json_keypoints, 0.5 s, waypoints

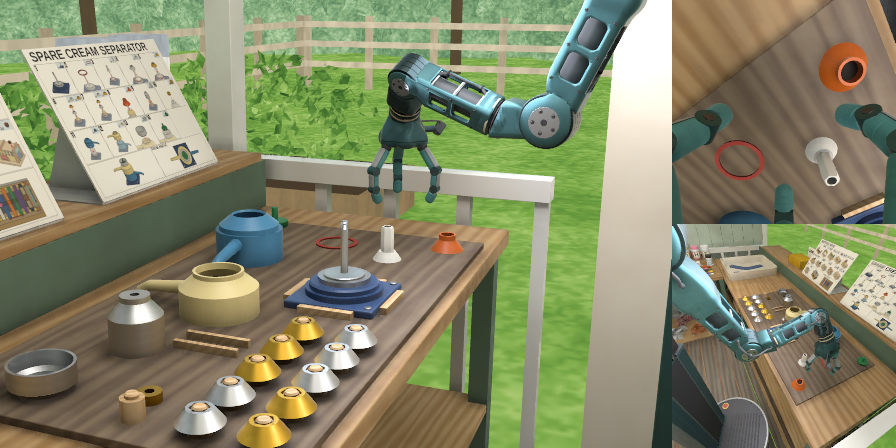R 495 82 118, 0 0 -100, -77 64 0, 98, tips 0 -57 152, 49 29 153, -49 29 153. Base. Camera -604 1316 491, 70 -67 -26, -69 -72 0
{"arm": {"points": [495.4, 81.7, 238.0, 540.6, 44.1, 118.0, 450.3, 119.6, 118.0], "thumb": [0.0, -57.4, 152.5], "index": [49.4, 28.5, 152.7], "middle": [-49.4, 28.5, 152.7]}, "base": [0.0, 0.0, 0.000]}

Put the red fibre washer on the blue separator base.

{"arm": {"points": [588.1, 168.4, 191.6, 637.9, 136.7, 71.6, 538.6, 200.3, 71.5], "thumb": [0.0, -57.0, 153.1], "index": [49.4, 28.5, 151.9], "middle": [-49.4, 28.5, 151.9]}}
